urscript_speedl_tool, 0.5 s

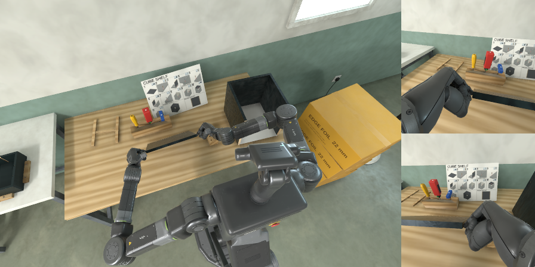R -32 1050 616, -63 78 -6, -14 -4 99, 0, tips 21 44 80, 17 49 125, 6 43 74, -10 40 66, -22 39 60. L -329 1050 509, 34 77 54, 75 12 -65, 0, tips 21 -44 80, 19 -46 124, 6 -43 74, -10 -40 66, -22 -39 60. Base. Camera 2033, -1 86 51, 100 2 0

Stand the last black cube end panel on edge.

speedl(in_tool([0.051, 0.133, -0.027, 0.00, 0.00, 0.00]), a=5) # right
rq_move(255) # right
set_thumb([0.000, 0.000, 0.000]) # right
set_index([0.000, -0.001, -0.002]) # right
set_middle([0.000, 0.000, 0.000]) # right
set_ring([0.000, 0.000, 0.000]) # right
set_little([0.000, 0.000, 0.000]) # right
speedl(in_tool([0.081, -0.121, 0.009, 0.00, 0.00, 0.00]), a=5) # left
rq_move(255) # left
set_thumb([0.000, 0.000, 0.000]) # left
set_index([0.000, -0.004, 0.003]) # left
set_middle([0.000, 0.000, 0.000]) # left
set_ring([0.000, 0.000, 0.000]) # left
set_little([0.000, 0.000, 0.000]) # left
set_base([0.000, 0.000, 0.000])
